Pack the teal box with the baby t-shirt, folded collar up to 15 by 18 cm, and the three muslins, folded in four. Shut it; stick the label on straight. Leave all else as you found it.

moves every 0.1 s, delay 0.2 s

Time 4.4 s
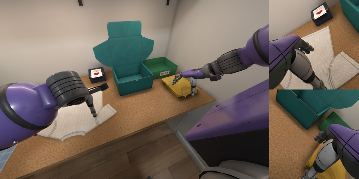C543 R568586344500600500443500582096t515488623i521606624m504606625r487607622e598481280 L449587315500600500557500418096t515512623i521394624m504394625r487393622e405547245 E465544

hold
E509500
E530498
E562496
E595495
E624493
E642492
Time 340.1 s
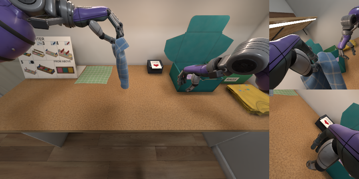C546 R560576330500600501465499594032t515523624i521571625m504570625r487571622e621537253 L485528340555582518422558475000t516458623i521444625m504443625r488449622e395531277 E500546

hold
hold
hold
L492505502500502501500
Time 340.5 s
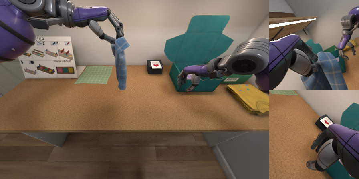C546 R560576330500600501465499594032t515523624i521571625m504570625r487571622e621537253 L485528340555582518422558475000t516458623i521444625m504443625r488449622e395531277 E500546

L483511505499504502500
L476518508499505504500
L473522509499506505500
L473525509499507505500
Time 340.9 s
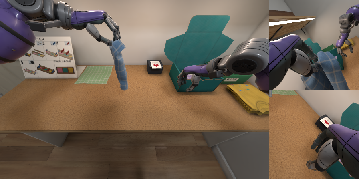C546 R560576330500600501465499594032t515523624i521571625m504570625r487571622e621537253 L480531342554583515420556478000t516458623i521444625m504443625r488449622e395533277 E500546

L475527510498508505500
L478528510498507506500
L480529510499507506500e507502507
L482531510499508507500
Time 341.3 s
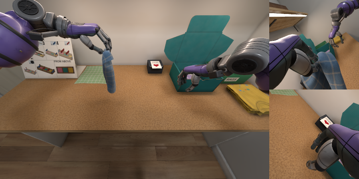C546 R560576330500600501465499594032t515523624i521571625m504570625r487571622e621537253 L469542345549587508414550485000t516458623i521444625m504443625r488449622e396536278 E500546

L484531510499508508500
L489527509500506507500
L494520506500504505500
L502514503500502503500
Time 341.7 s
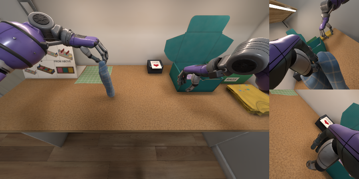C546 R560576330500600501465499594032t515523624i521571625m504570625r487571622e621537253 L462555349541591502409541494000t516458623i521444625m504443625r488449622e400538282 E500546

L511512501500502503500
L518513500500502503500
L522515500500502503500
L524516500
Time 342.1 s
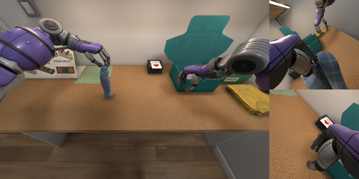C546 R560576330500600501465499594032t515523624i521571625m504570625r487571622e621537253 L464561350536593501407536498000t516458623i521444625m504443625r488449622e403539284 E500546

L524515500e508505506
L524515500e507503505
L524514500
L525515500
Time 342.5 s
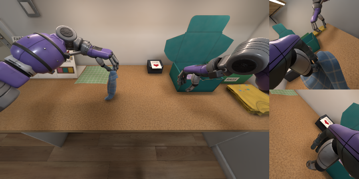C546 R560576330500600501465499594032t515523624i521571625m504570625r487571622e621537253 L474568350534594500406534499000t516458623i521444625m504443625r488449622e407542287 E500546

L524514500
L524515500
L524516500500500501500
L523517500
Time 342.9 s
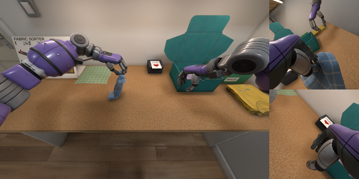C546 R560576330500600501465499594032t515523624i521571625m504570625r487571622e621537253 L484574350535594500406535499000t516458623i521444625m504443625r488449622e411544289 E500546

L523518500500500502500
L522518500500500503500
L521518500501500503500
L521520500500500503500e514503506
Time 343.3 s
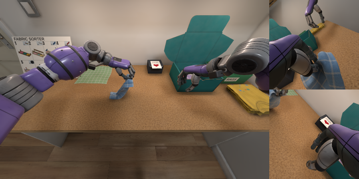C546 R560576330500600501465499594032t515523624i521571625m504570625r487571622e621537253 L494581350532595500405532499000t516458623i521444625m504443625r488449622e416548291 E500546

L522520500500500503500
L521519500500500503500
L521519500500500503500
L521520500500500504500
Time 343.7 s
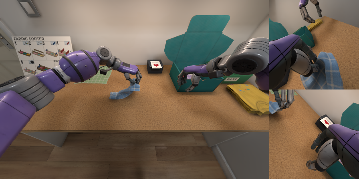C546 R560576330500600501465499594032t515523624i521571625m504570625r487571622e621537253 L503590350528596500404528500000t516458623i521444625m504443625r488449622e423550294 E500546

L521519500501500504500
L521520499501500504500
L521520500500500504500
L522519500500500504500
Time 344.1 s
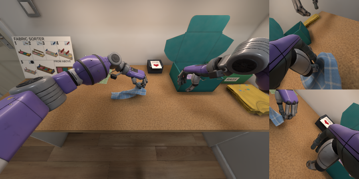C546 R560576330500600501465499594032t515523624i521571625m504570625r487571622e621537253 L511598350523597500403523500000t516458623i521444625m504443625r488449622e430552296 E500546

L523518500500500504500
L523517500500500503500e524501503
L523515500501500503500
L520511500501500502500
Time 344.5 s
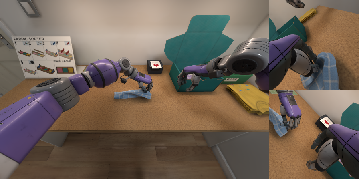C546 R560576330500600501465499594032t515523624i521571625m504570625r487571622e621537253 L520606350517599499401517500000t516458623i521444625m504443625r488449622e440554298 E500546

L514507500
L507503500500500501500
hold
hold
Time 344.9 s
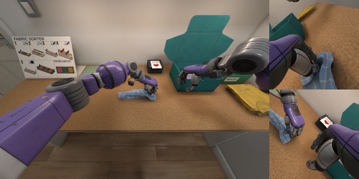C546 R560576330500600501465499594032t515523624i521571625m504570625r487571622e621537253 L527610350515599500401515500000t516458623i521444625m504443625r488449622e449555298 E500546

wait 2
L501500500t501491497i499507498
L503500500t500495499i499504499m500502499r500497500
L504500500t499505501i500497500m500497500r500491500
L503500500t499507501i500497500
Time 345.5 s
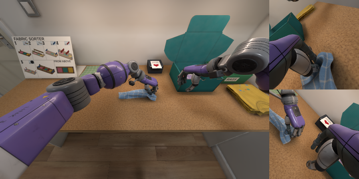C546 R560576330500600501465499594032t515523624i521571625m504570625r487571622e621537253 L528610350514599500401514500000t516459623i521444625m504443625r488449622e450555299 E500546

L503499500t499514501i500490500m500491500r500490500
L503499500t500506501i500497501m500497500r500497500
L504499500t500507500i500494500m500494500r500494500
L504500500t500502500i500498500m500498500r500497500
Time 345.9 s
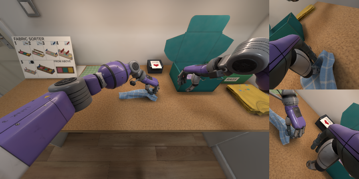C546 R560576330500600501465499594032t515523624i521571625m504570625r487571622e621537253 L529610350514599500401514500011t515466624i521440625m504439625r488439622e451555299 E500546

L503500500t500508500i500492500m500492500r500492500
L503500500r500493500
hold
Rt500498500i500502500m500502500r500502500 L501497500t500501500i500499500m500499500r500499500
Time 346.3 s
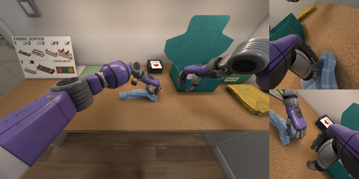C546 R560576330500600501465499594032t515523624i521571625m504570625r487571622e621537253 L531610350514599500401514500024t515473624i521434625m504433625r488433622e453554299 E500546

R498502500 L499487501t500502500i500498500m500499500r500499500
R495505499m500502500 L497477501500499500500m500499500
R492507499500501500500 L494475500500494501500i500499500
R490507500500502500500 L491479499499488502500e475482503
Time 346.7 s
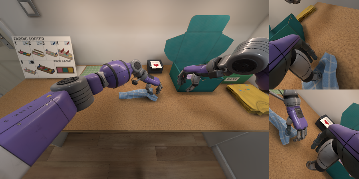C546 R560576330500600501465499594034t515522624i521572625m504571625r487572622e621537253 L531608350514599500401514500033t515477624i521429625m504429625r488428622e453553299 E500546

R489508501500502500500 L486483498499485503500
R489508501500503500500 L482484498499484503500
R489508501500503500500 L477487497499483503500
R489507502500503500500 L474489497498483503500
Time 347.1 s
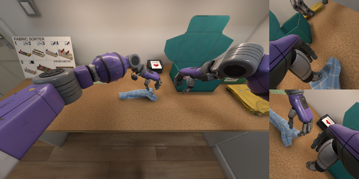C546 R556579330500600501467499594036t515522624i521573625m504572625r487573622e620539256 L527599350511599501402511486036t515479624i521428625m504428625r488428622e443547300 E500546

R488507503 L472491497498483503500
R488507503501502500500 L472493497498483503500
R489507503501503500500 L472495497499483503500e476482494
R489507502500503500500 L473497497499483503500e478483493
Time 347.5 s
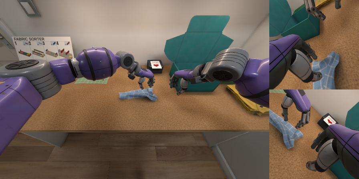C546 R552582331499600501471499596036t515522624i521573625m504572625r487573622e618542260 L517594349506600502408507462036t515479624i521428625m504428625r488428622e431539299 E500546

R489507502500502500500 L474498497499484502500
R490507503500502500500 L475499497499484501500
R489508503 L475500498499483501500
R489507503500502500500 L476500498499483500500
